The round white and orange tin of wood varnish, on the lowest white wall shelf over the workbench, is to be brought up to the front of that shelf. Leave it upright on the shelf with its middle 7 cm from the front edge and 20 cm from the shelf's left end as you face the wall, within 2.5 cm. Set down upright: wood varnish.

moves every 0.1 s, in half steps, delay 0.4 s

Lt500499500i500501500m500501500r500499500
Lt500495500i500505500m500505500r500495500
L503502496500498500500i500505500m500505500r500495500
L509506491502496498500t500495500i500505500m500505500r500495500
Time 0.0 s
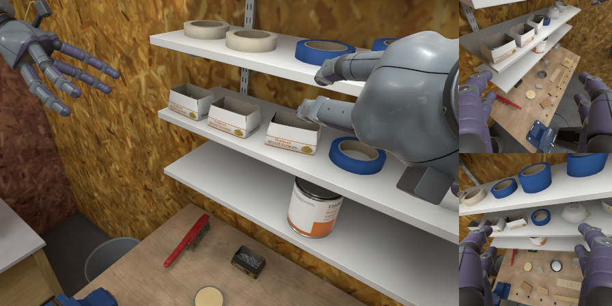C534 R540532318526553581586524456151t522413676i522587676m478587676r478413676e535591216 L427555395581557486494485401151t522588676i522412676m478412676r478588676e316606390

L519510485504492499500t500498501i500504501m500504501r500496501
L533516471507486497500t500492502i500513503m500513503r500487503
L549524459509480495500t500499501i500504501m500504501r500496501
L563534447511476494500t500495501i500510502m500510502r500490502
L572538438511472494500t500504498i500493498m500493498r500507498
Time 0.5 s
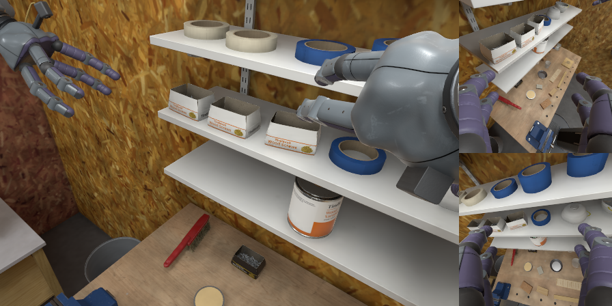C534 R540532318527553581586524456151t522413676i522587676m478587676r478413676e535591216 L428556394582557489496486401144t522582676i522418676m478418676r478582676e316606390

L579540437511468494500
L583542438511468494500
L584544440509470493500e585478538
L584544442507472495500
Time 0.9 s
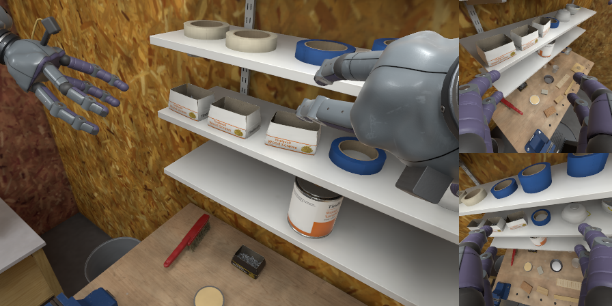C534 R539532318527553581586524456151t522413676i522587676m478587676r478413676e535591216 L438561387584555504509492401133t522578678i522426678m478426678r478574678e315606389

L586544444507474495500
L587542447507474493500
L591542451507476493500
L592544456507478493500
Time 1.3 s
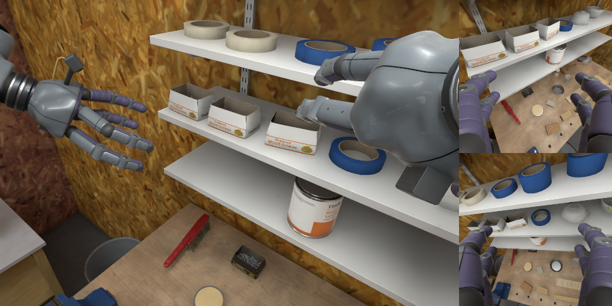C534 R539532318527553581586524456151t522413676i522587676m478587676r478413676e535590216 L458572373581550530535499406143t522581676i522419676m478419676r478581676e333600398

L593544460505480493500
L595544464505482493500e614456483
L597544473505484493500e596424479
L598544479505486491500e586410471
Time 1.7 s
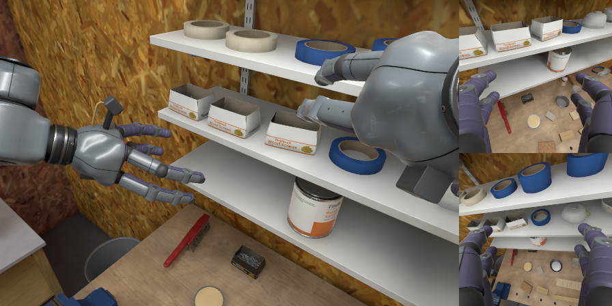C534 R540532318527553581586524456151t522413676i522587676m478587676r478413676e535590216 L475580364577545546551502414143t522582676i522419676m478419676r478581676e355595401

L598544483505488491500e583414462
L599542487505490491500e582420452
L598538495507492491500e575420445
L593540500507494491500e570428438
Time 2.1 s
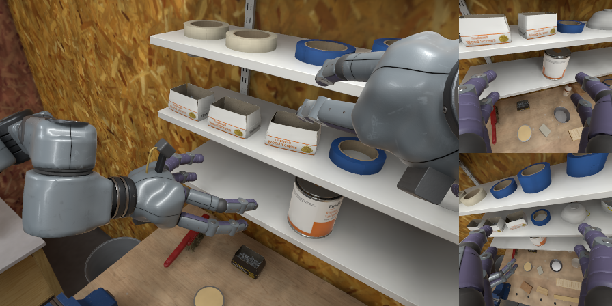C534 R540532318527553581586524456151t522413676i522587676m478587676r478413676e535590216 L496589357572538558563502422143t522582676i522419676m478419676r478581676e380585398

L580532506505496493500e555444444
L561522513503498494500e538470461
L536514514
L516508513
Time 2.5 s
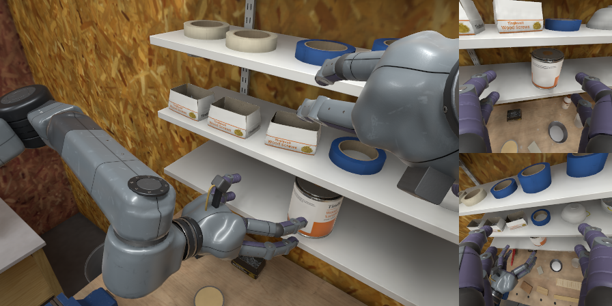C534 R540533318527553581586524456151t522413676i522587676m478587676r478413676e535591216 L520599355569529567570501428143t522582676i522419676m478419676r478581676e403563384

L505504509500500500500
hold
hold
hold
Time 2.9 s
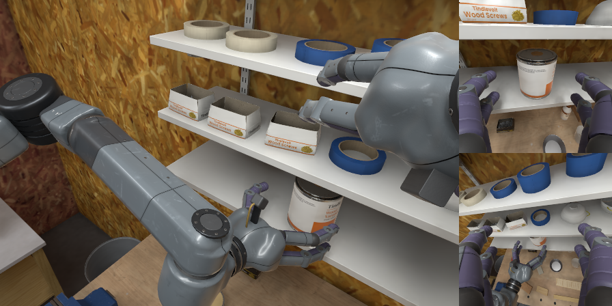C534 R540533318526553581586524456151t522413676i522587676m478587676r478413676e535591216 L532604357568525569571500429143t522582676i522419676m478419676r478581676e408560378

hold
L503500505t500492501i500504500m500504500r500496500e501492496
L509502509e502482490
L521508521t500494500i500504500m500504500r500496500e506482487
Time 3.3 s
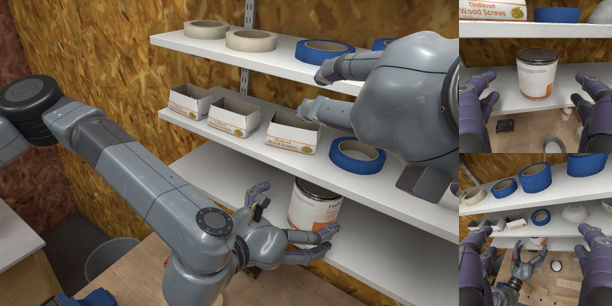C534 R540532318527553581586524456151t522413676i522587676m478587676r478413676e535591216 L532604357568525569571500430143t522582676i522419676m478419676r478581676e409560378

L536514532i500504500m500504500r500496500e510496489
L548518544i500504500m500504500r500496500
L553522551500502500500t500499500i500504500m500504500r500496500
L549518550t500498500i500504500m500504500r500496500
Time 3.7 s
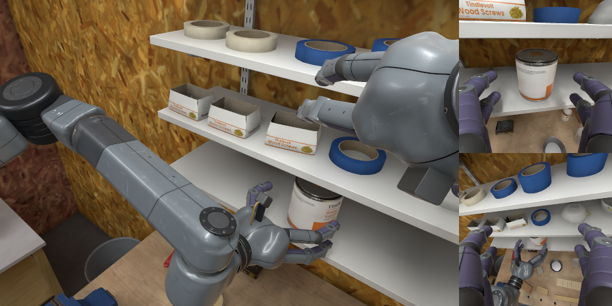C534 R540532318527553581586524456151t522413676i522587676m478587676r478413676e535591216 L534605359568525569571500430133t522575676i522423676m478423676r478577676e409557376

L538514540t500497500i500504500m500504500r500496500
L522508526t500497500i500504500m500504500r500496500
L510504512t500497500i500504500m500504500r500496500
L504502503t500497500i500504500m500504500r500496500
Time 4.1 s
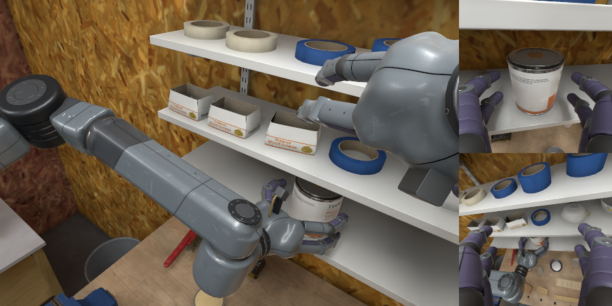C534 R540532318527553581586524456151t522413676i522587676m478587676r478413676e535591216 L545609369568525569571500430127t522574676i522427676m478427676r478573676e412561375

Lt500497500i500504500m500504500r500496500
Lt500497500i500504500m500504500r500496500
Lt500497500i500505500m500505500r500495500
Lt500497500i500505500m500505500r500495500
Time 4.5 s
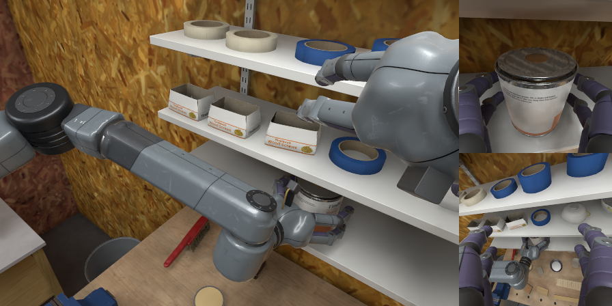C534 R540532318527553581586524456151t522413676i522587676m478587676r478413676e535591216 L549610374568525569571500429120t522570676i522431676m478431676r478569676e413563375

Lt500496500i500505500m500505500r500495500
Lt500496500i500505500m500505500r500495500
Lt500496500i500505500m500505500r500495500
Lt500496500i500499500m500499500r500501500
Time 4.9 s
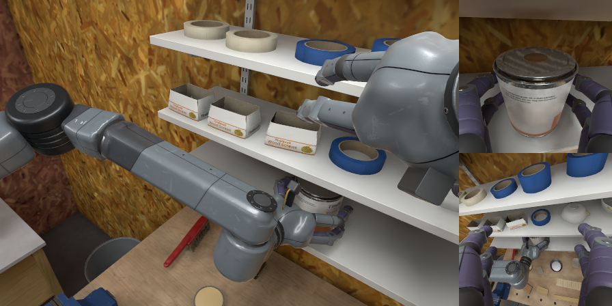C534 R540532318527553581586524456151t522413676i522587676m478587676r478413676e535591216 L550611374569525568571500429110t522566676i522437676m478437676r478563676e413563375

Lt500496500i500499500m500499500r500501500
Lt500496500
Li500506500m500506500r500494500
Lt500488500i500522499m500522499r500479499
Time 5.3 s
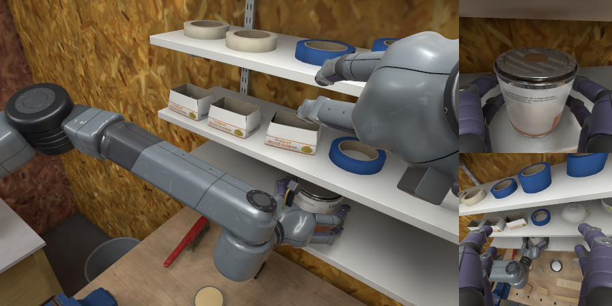C534 R540532318527553581586524456151t522413676i522587676m478587676r478413676e535591216 L550611374569524568571500429103t522562676i522440676m478440676r478560676e413563375

Lt500478498i500536496m500536496r500465496
Lt500474498i500539495m500540495r500461495
Lm500538495
L498496500
L498494500
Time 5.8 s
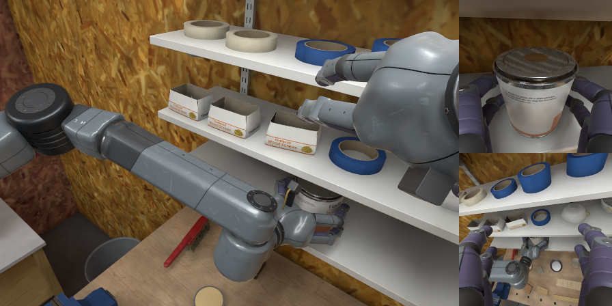C534 R540532318527553581586524456151t522413676i522587676m478587676r478413676e535591216 L550611374569525568571500429096t522558676i522442676m478442676r478559676e413563375

L498490500
L498484500
L498478500
L498478498
L496482497
L494484497
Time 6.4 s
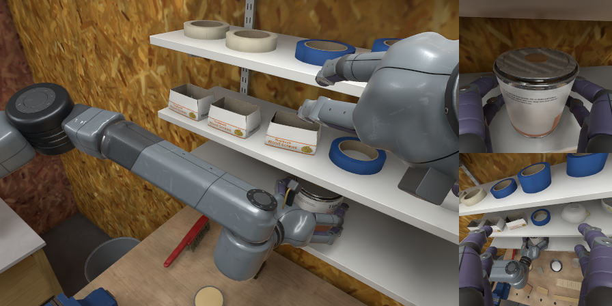C534 R540533319526553581586524456151t522413676i522587676m478587676r478413676e535591216 L550610374569525568571500429096t522558676i522443676m478442676r478558676e413562375

L496488499
hold
hold
hold
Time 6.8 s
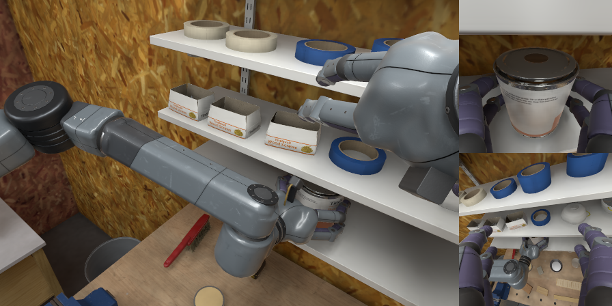C534 R540533318526553581586524456151t522413676i522587676m478587676r478413676e535591216 L550608374569525568571500429096t522558676i522443676m478442676r478558676e413562375

hold
hold
L494492497
L492492497
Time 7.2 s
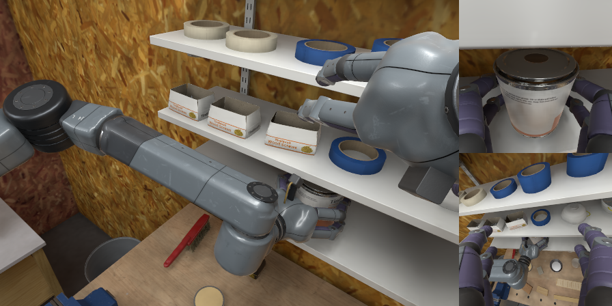C534 R540533319526553581586524456151t522413676i522587676m478587676r478413676e535591216 L550607374569525568571500429096t522558676i522443676m478442676r478558676e413561375

hold
hold
hold
L494494501
L487494504
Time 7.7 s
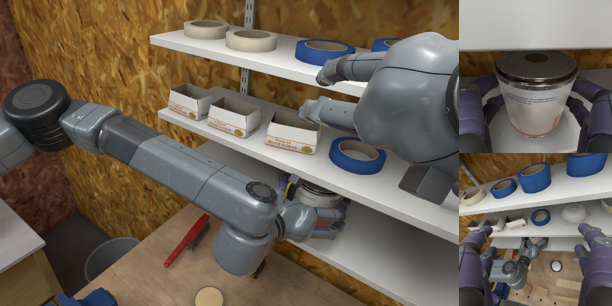C534 R540533319526553581586524456151t522413676i522587676m478587676r478413676e535591216 L549607374569525568571500429096t522558676i522443676m478442676r478558676e412561375

L475494514
L462494524500498500500
L443494540500496500500
L432496548500494500500
L423496555500494500500
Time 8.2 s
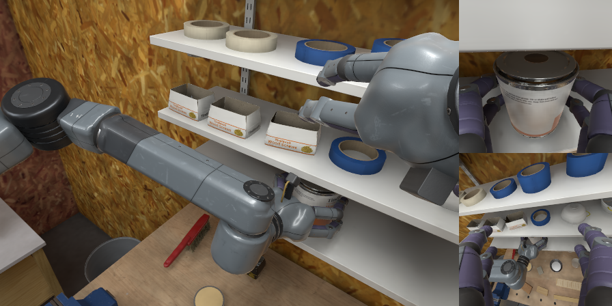C534 R540533318526553581586524456151t522413676i522587676m478587676r478413676e535591216 L547607375569525568570500429096t522558676i522443676m478442676r478558676e410560377

L418496556500492500500
L418494558500492500500
L420494556500492500500
L423494555500492500500
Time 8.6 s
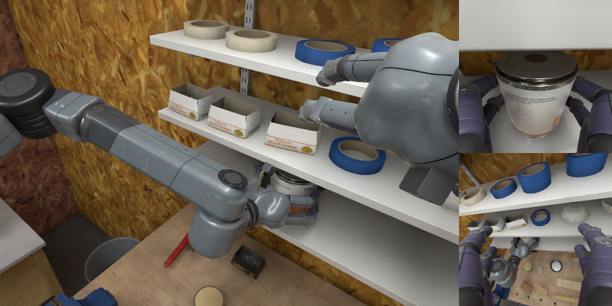C534 R540533319526553581586524456151t522413676i522587676m478587676r478413676e535591216 L536607384567524570572500431096t522558676i522443676m478442676r478558676e402559382

L427496551500494500500e432488520
L441498543500496500500e441490515
L453504531e456498511
L471510518e475502506
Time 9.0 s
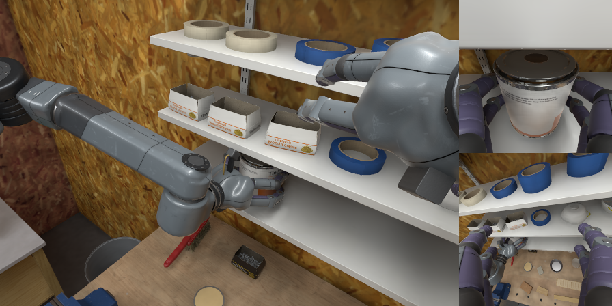C534 R540533319526553581586524456151t522413676i522587676m478587676r478413676e535591216 L516607398563524574576500435096t522558676i522443676m478442676r478558676e383556392

L487510508
L496508501
hold
L499498496
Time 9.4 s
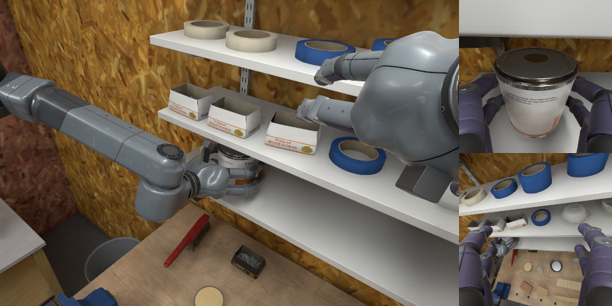C534 R539532319527553581586524456151t522413676i522587676m478587676r478413676e535591216 L506608406562524575577500436096t522558676i522443676m478442676r478558676e372555394

hold
hold
hold
L498500498t500481499i500528498m500529498r500471498
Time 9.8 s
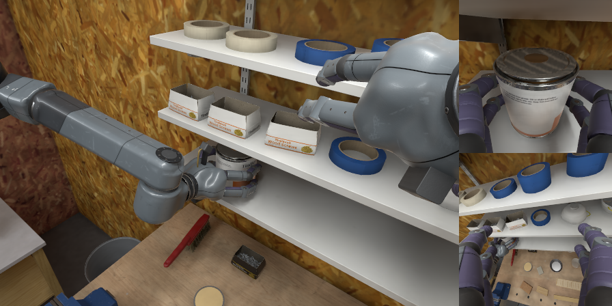C534 R540533319526553581586524456151t522413676i522587676m478587676r478413676e535591216 L505610407561524575577500437096t522558676i522443676m478442676r478558676e372556395

L498500498t500494500i500510500m500510500r500490500
Lt500501500i500499500m500499500r500501500
Lt500502500i500498500m500498500r500502500
Lt500503500i500497500m500497500r500503500
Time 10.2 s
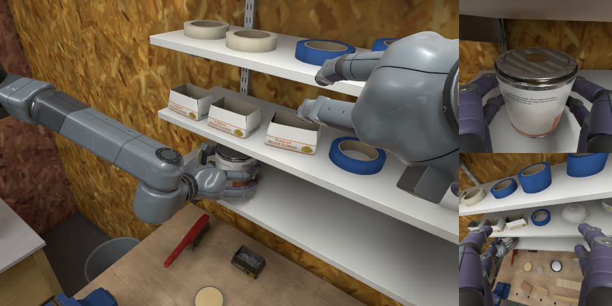C534 R540533319526553581586524456151t522413676i522587676m478587676r478413676e535591216 L505610407561524575577500437096t522558676i522443676m478442676r478558676e372556395

Lt500503500i500496500m500496500r500503500
L494500497t500512500i500488500m500489500r500512500
L493500493t500519500i500481500m500482500r500518500
L486496484t500517500i500482500m500482500r500518500
L478492474t500510500
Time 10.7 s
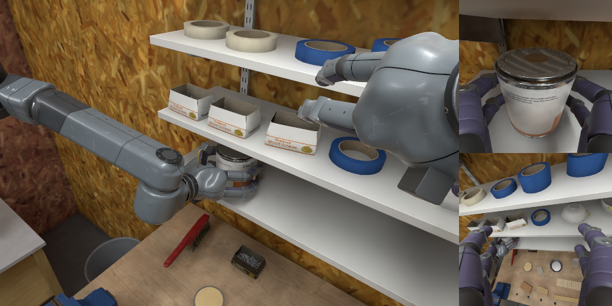C534 R540532318527553581586524456151t522413676i522587676m478587676r478413676e535591216 L505610406561524575577500437103t522561676i522439676m478439676r478562676e372556395

L467488463t500504500
L459484451m500499500
L452480442
L451480438e489478492
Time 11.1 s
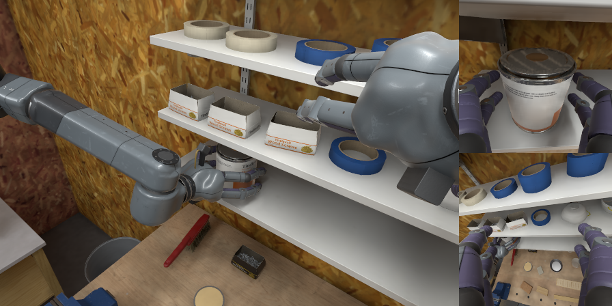C534 R540533318526553581586524456151t522413676i522587676m478587676r478413676e535591216 L503610404561524575577500437141t522580676i522420676m478420676r478580676e371555395

L452482442e491476491
L457482449
L466486458
L474490470
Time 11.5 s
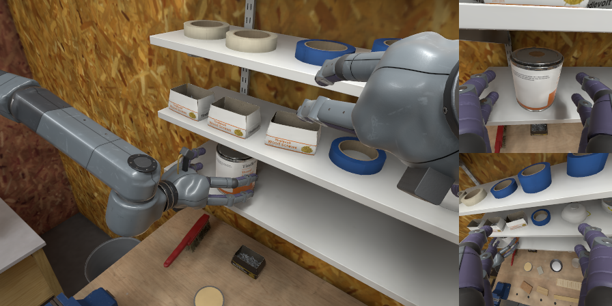C534 R540532318526553581586524456151t522413676i522587676m478587676r478413676e535591216 L494606392562524575577500436146t522583676i522418676m478417676r478583676e367552394

L485494481
L493496491
hold
L500500500
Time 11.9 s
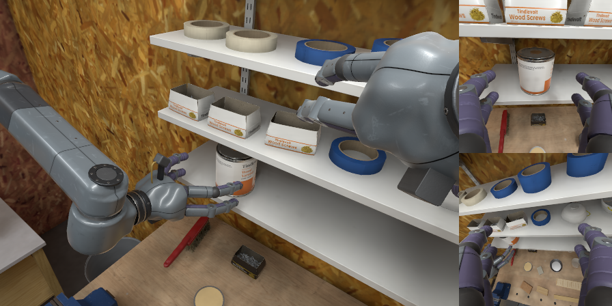C534 R540532318526553581586524456151t522413676i522587676m478587676r478413676e535591216 L485603382562524575577500436146t522583676i522418676m478417676r478583676e365548393

hold
hold
hold
hold
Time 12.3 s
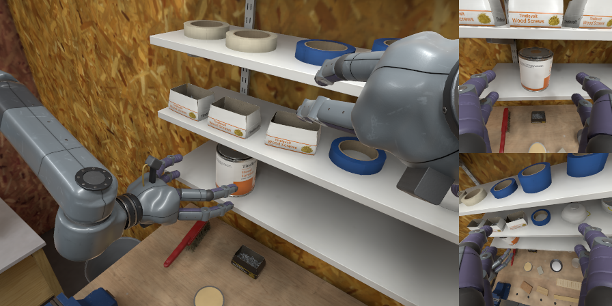C534 R540532318527553581586524456151t522413676i522587676m478587676r478413676e535591216 L484602380561524575577500437146t522583676i522418676m478417676r478583676e365548392

L502502502
hold
hold
hold
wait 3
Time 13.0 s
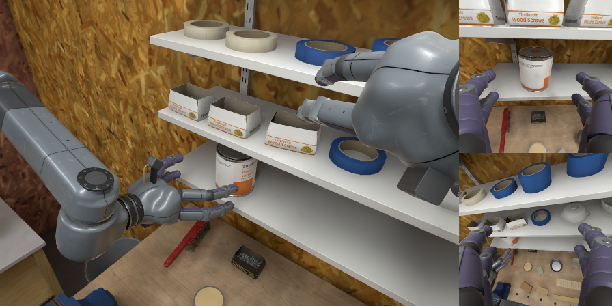C534 R540532318527553581586524456151t522413676i522587676m478587676r478413676e535591216 L484602380561524575577500437146t522583676i522418676m478417676r478583676e365548392

hold
hold
hold
hold
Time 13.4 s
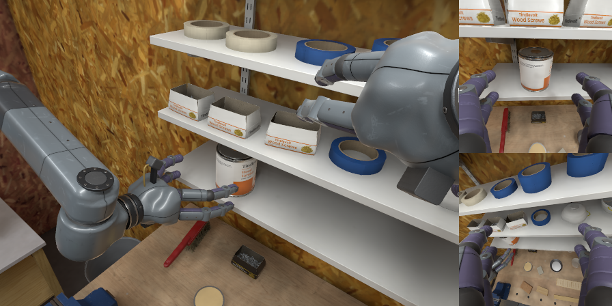C534 R540532318527553581586524456151t522413676i522587676m478587676r478413676e535591216 L484602380561524575577500437146t522583676i522418676m478417676r478583676e365548392

hold
hold
hold
hold
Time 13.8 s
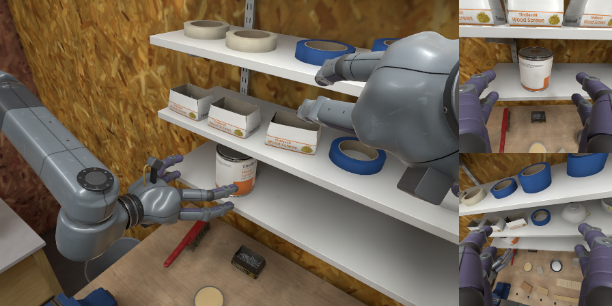C534 R540532318527553581586524456151t522413676i522587676m478587676r478413676e535591216 L484602380561524575577500437146t522583676i522418676m478417676r478583676e365548392

done
